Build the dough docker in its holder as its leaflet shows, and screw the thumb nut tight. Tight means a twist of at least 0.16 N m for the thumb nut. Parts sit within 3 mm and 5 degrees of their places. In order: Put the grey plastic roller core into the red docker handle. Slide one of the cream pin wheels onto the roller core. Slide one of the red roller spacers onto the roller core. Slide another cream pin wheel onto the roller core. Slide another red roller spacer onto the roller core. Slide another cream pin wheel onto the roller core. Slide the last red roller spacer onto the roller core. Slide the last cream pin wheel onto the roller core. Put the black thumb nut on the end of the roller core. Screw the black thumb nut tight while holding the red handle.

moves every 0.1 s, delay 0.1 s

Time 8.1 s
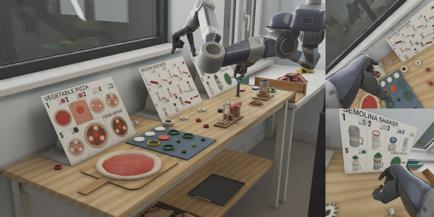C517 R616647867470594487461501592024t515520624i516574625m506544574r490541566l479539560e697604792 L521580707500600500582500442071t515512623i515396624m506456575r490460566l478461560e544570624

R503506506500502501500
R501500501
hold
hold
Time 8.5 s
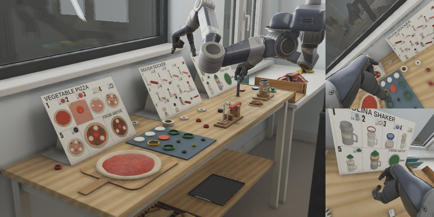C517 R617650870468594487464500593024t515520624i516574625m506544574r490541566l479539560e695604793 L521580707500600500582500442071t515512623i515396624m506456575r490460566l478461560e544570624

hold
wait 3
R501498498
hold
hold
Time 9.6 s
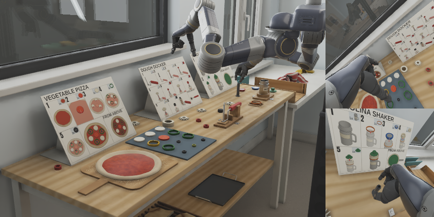C517 R617650870468594488467500594024t515520624i516574625m506544574r490541566l479539560e695604792 L521580707500600500582500442071t515512623i515396624m506456575r490460566l478461560e544570624

R504508502500513500500
R504511501500512500500
R503513501501509500500
R502514500501505500500
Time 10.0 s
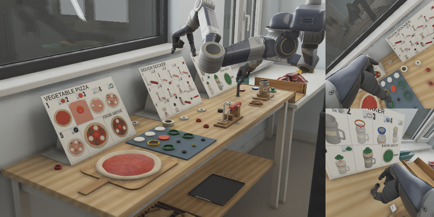C517 R619655871466594494483501599024t515520624i516574625m506544574r490541566l479539560e694607790 L521580707500600500582500442071t515512623i515396624m506456575r490460566l478461560e544570624

R501513499500502500500
R500508499
hold
hold
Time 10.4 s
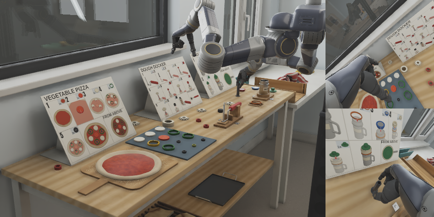C517 R619659872466594495486500599024t515520624i516574625m506544574r490541566l479539560e693609789 L521580707500600500582500442071t515512623i515396624m506456575r490460566l478461560e544570624

hold
Rt500505500i500496500
R501499499
Rt500505500i500496500
Rt500504500i500496500
Rt500504500i500496500
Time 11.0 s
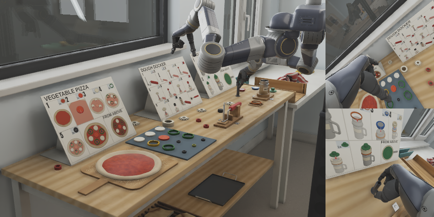C517 R619659872466594495486500599018t515524624i516570625m506544574r490541566l479539560e693609789 L521580707500600500582500442071t515512623i515396624m506456575r490460566l478461560e544570624

Rt499504500i499496500
Rt499504500i499496500
Rt500504500i500496500
Rt500504500i500495500
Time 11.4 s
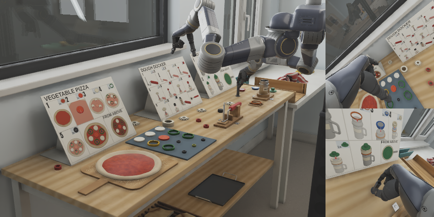C517 R619659872466594495486500599011t515529624i515566625m506544574r490541566l479539560e693609789 L521580707500600500582500442071t515512623i515396624m506456575r490460566l478461560e544570624

Rt500504500i500495500
Rt500504500i500495500
Rt500501500i500499500
Rt501505498i501494498m500500499l500500499
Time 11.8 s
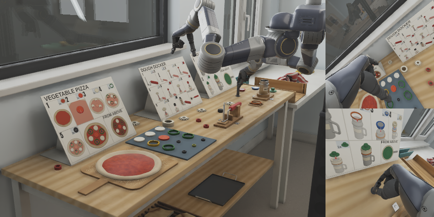C517 R619659872466594495486500599005t515533625i515561626m506544574r490541566l479539560e693609789 L521580707500600500582500442071t515512623i515396624m506456575r490460566l478461560e544570624

Rt501511496i502489496m500500497r500500497l500500497
Rt501514495i502486495
Rm500500497r500500497l501500497
Rm500500497r500500497l501500498
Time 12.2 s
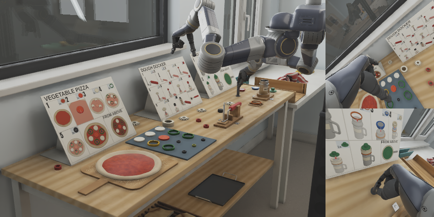C517 R619659872466594495486500599003t515534624i516560625m506544571r490540563l479539557e693609789 L521580707500600500582500442071t515512623i515396624m506456575r490460566l478461560e544570624

Rm500500497l500500498
Rm500500497r500500497l500500498
hold
Rt502513496m500500497r500501497l500501498
R501494499e502495504
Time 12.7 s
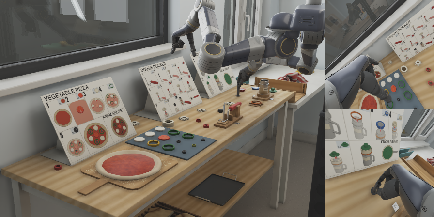C517 R619659872466594495486500599003t515534624i516560625m506544568r490540559l479540554e693609789 L521580707500600500582500442071t515512623i515396624m506456575r490460566l478461560e544570624

R501486499m500500497r500501498l500501498
R499478493500498500500
R495474483500495500500m500500497r499501498l500501499
R491476472500491500500
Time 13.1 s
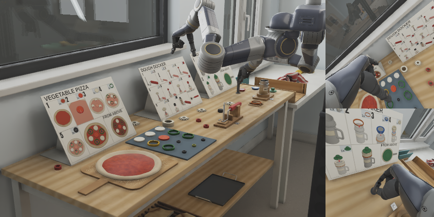C517 R618653870466594494484500599003t515534624i516560625m507544565r490541557l478541552e695608790 L521580707500600500582500442071t515512623i515396624m506456575r490460566l478461560e544570624

R487483462500488500500
R485488456500486500500e509504493
R485490454500485500500e509503493
R485491454499485500500e506503494
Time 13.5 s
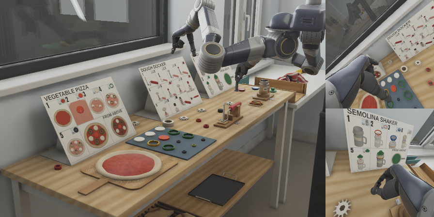C517 R612646853468594489466500594003t515534624i516560625m507544563r490542556l478542551e699609787 L521580706500600500582500442071t515512623i515396624m506456575r490460566l478461560e544570624

R484491454499485500500e504503495
R484491454500485500500e502503496
R484491453499485500500e501502497
R484491454499485500500e499501499
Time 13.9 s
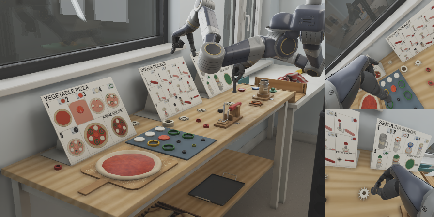C517 R605642833472594482446500584003t515534624i516560625m507544563r490542556l478542551e702611783 L521580707500600500582500442071t515512623i515396624m506456575r490460566l478461560e544570624

R484491454500485500500e498501501
R485491453499485500500e496500502
R485490454499485500500e494499504
R484491454500485500500e492499505
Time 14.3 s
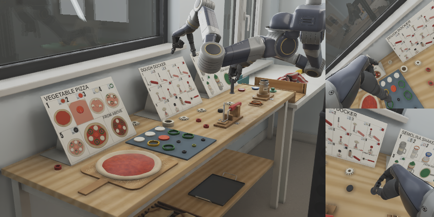C517 R598638812477594475428500570003t515534624i516560625m507544563r490542556l478542551e701612783 L521580706500600500582500442071t515512623i515396624m506456575r490460566l478461560e544570624

R484491454500486500500e490498507
R484491454499486500500e488498508
R484491454499485500500e485497510
R484491454500485500500e482497510
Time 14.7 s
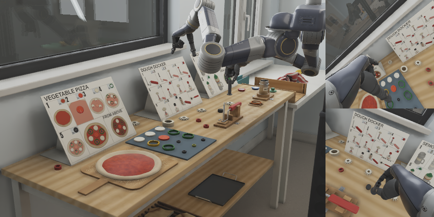C517 R590634792483594471415501552003t515534624i516560625m507544563r490542556l478542551e697611786 L521580706500600500582500442071t515512623i515396624m506456575r490460566l478461560e544570624

R485491454500485500500e479496510
R485490454499485501500e477496510
R484490454499485501500e473495511
R484491455500486500500e470494510
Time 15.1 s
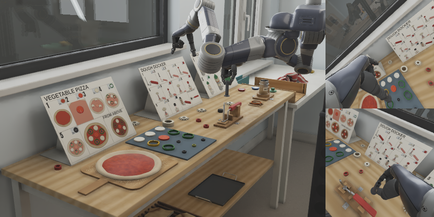C517 R583630772490594467405501531003t515534624i516560625m507544563r490542556l478542551e689609790 L521580706500600500582500442071t515512623i515396624m506456575r490460566l478461560e544570624

R485491456500487500500e468494508
R488492462500488500500e471494506
R491494469500490500500e476495504
R493495478499493501500e482496502
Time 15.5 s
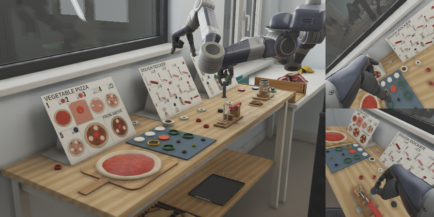C517 R577627754497594467401501512003t515534624i516560625m507544563r490542556l478542551e675607794 L521580706500600500582500442071t515512623i515396624m506456575r490460566l478461560e544570624

R496497484499495501500
R498498489500497500500
R498498493500498500500
R499498495
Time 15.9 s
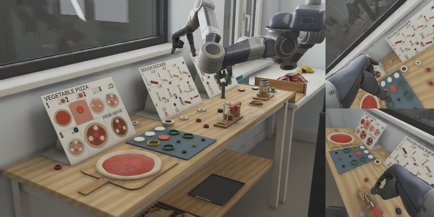C517 R575626747499594466400501505003t515534624i516560625m507544563r490542556l478542551e669605795 L521580706500600500582500442071t515512623i515396624m506456575r490460566l478461560e544570624

R500499496500499501500
hold
R501499499500499500500
hold
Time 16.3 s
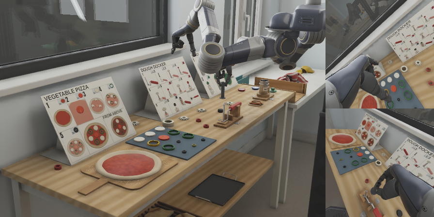C517 R574626746499594466400500504003t515534624i516560625m507544563r490542556l478542551e668605795 L521580706500600500582500442071t515512623i515396624m506456575r490460566l478461560e544570624

hold
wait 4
R502500500
hold
hold
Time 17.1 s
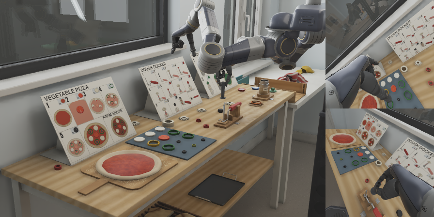C517 R574626746499594466400501504003t515534624i516560625m507544563r490542556l478542551e668605795 L521580706500600500582500442071t515512623i515396624m506456575r490460566l478461560e544570624

hold
R504500490
R506500481499500501500
R505502482
R504503488
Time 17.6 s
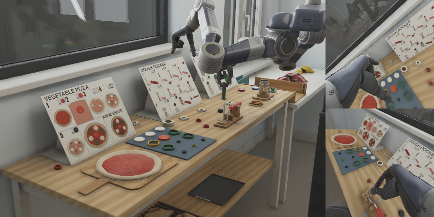C517 R575626742499594465400500503003t515534624i516560625m507544563r490542556l478542551e667606794 L521580706500600500582500442071t515512623i515396624m506456575r490460566l478461560e544570624

R503505494
R501507498
R501507500
R501506500
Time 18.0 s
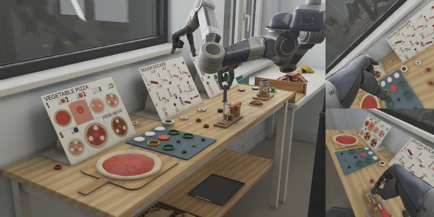C517 R576628739499594465400500503003t515534624i516560625m507544563r490542556l478542551e667608792 L521580706500600500582500442071t515512623i515396624m506456575r490460566l478461560e544570624

hold
hold
hold
R501503500
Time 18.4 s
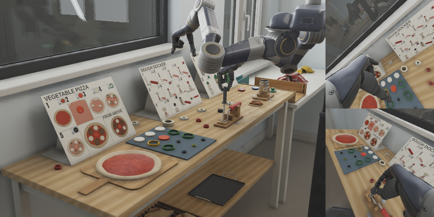C517 R576630739499594465400500504003t515534624i516560625m507544563r490542556l478542551e668609792 L521580706500600500582500442071t515512623i515396624m506456575r490460566l478461560e544570624

R501506500
R502507500
R502506500
R501507500e503501500
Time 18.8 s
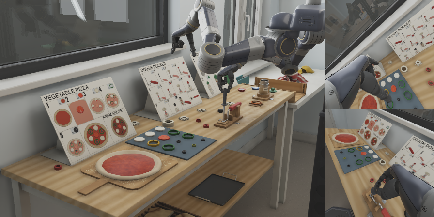C517 R576632739498594465400500503003t515534624i516560625m507544563r490542556l478542551e669610791 L521580706500600500582500442071t515512623i515396624m506456575r490460566l478461560e544570624

R501512500e503502499
R501517500e506506495
R501522500e508509493
R502525499e508509492
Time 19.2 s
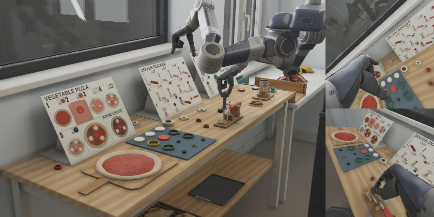C517 R576639739499594465400500503003t515534624i516560625m507544563r490542556l478542551e671612790 L521580706500600500582500442071t515512623i515396624m506456575r490460566l478461560e544570624

R502526499e508509492
R501525500e507508492
R501521501e506506493
R502515500e504504496
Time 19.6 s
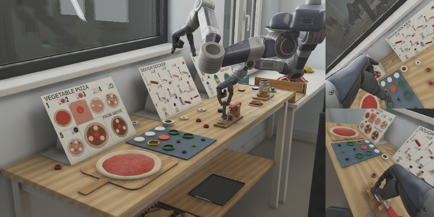C517 R576650739499594465400500503003t516534624i516560625m507544563r490542556l478542551e675616786 L521580706500600500582500442071t515512623i515396624m506456575r490460566l478461560e544570624

R502510500
hold
hold
hold
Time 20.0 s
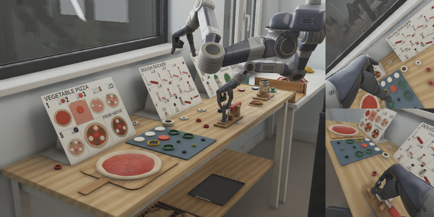C517 R576654739499594465400500503003t516534624i516560625m507544563r490542556l478542551e676617784 L521580706500600500582500442071t515512623i515396624m506456575r490460566l478461560e544570624

Rt500507498i501493498 L503508505501502499500t500492501i500508501
Rt500499500i500499500 L504519511501505498500t500488501i500512501
Rt500498500i500501500 L504530518502508497500t500487501i500511500
R501497501t500497500i500502500 L504537522503509497500t500487500i500506499
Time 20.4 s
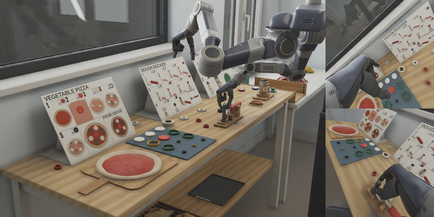C517 R576653739499594465400500504005t515533624i515561626m507544563r490542556l478542551e676617784 L522585710503600501579499438056t515503624i515407627m506456575r490460566l478461560e544573625

R502489503t500497500i500503500 L505541524503510496500t500487500i500509499e505527507
R504482508500501500500t500493500i500508500m500500502r500499502l500499501 L505542525503511496500t500495500i500505500r500500499l501500499e506525507
R509485523500502500500t500485500i500515500m500497504r501497503l500499504 L505543525504511496500t501485499i501517499m500500497r500499498l501500498e507526509
R513492538500503500500t500484500i500516500m500499507r500499506l500499503 L505543525504510496500t500499500i500502500m499500500r500499500l501500500
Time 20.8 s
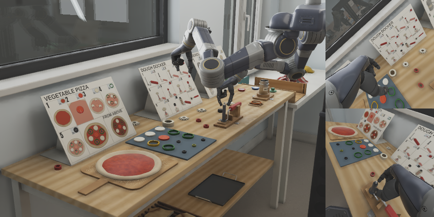C517 R577648742498594465400500505014t515527624i515567626m507544564r490541557l478541552e676616786 L524604721510599504568497426039t515490624i515416625m506456574r490460566l479461560e546585628

R516500546500504500500t500488500m500501507r500500504l501499505 L506543525503510496500t500486499i500514499m500500499r500500499l500500499
R516505549500505500500m500501506r500499503 L505542526503511496500t499504500i499496500m500500501r500500501l500500501
R516506549500505500500m500500504r500500502l501499504e524491503 L505542526504511496500
R516506549500504500500r500500502e521490504 L505543525504511496500m500500501
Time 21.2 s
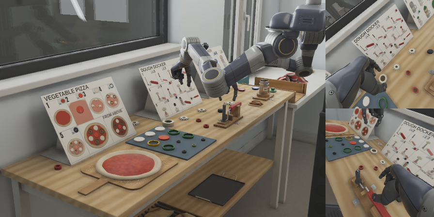C517 R583649762496594465401500511034t515513624i515581626m507544572r490539562l479540557e687613788 L526623732517598507554496416028t515483624i515424625m506456573r490460566l479461559e549596634

R516506548500504500500m500500501r500500502e518492502 L504543524503510496500
R515505548500504500500r500500502 L504543524503510496500
R516506549501504500500 L505543525504511496500
R516506549501504500500m500500501r500501501 L504542525504510496500e505509527
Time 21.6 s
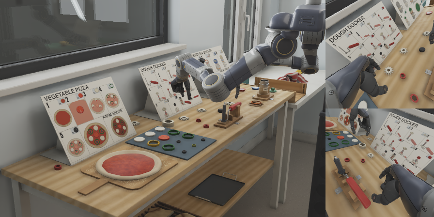C517 R590652784494594466401500517035t515512624i515581626m507543574r490540565l479539559e696609788 L528643744525596507539497408035t515488624i515419625m506456574r490460566l479461560e552603642

R516506548500505499500 L504540524504510496500e504505529
R516506548500505499500 L504537521503509497500
R516506548500504500500 L503529516503507498500
R515506547501504500500e497494506 L502519511502505498500
